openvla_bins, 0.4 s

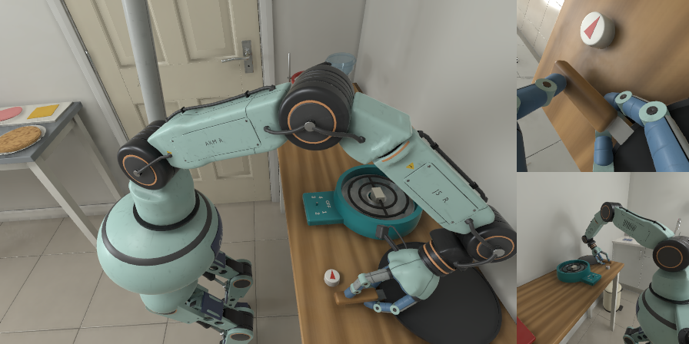R 228 263 593, -58 65 49, 81 39 44, 28, tips 0 -49 147, 6 5 146, -7 5 146. Base. Camera 625, -8 -74 -67

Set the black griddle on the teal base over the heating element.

127 119 120 130 138 117 28 128 128 128 128 128 128 128 128 128 128 128 128
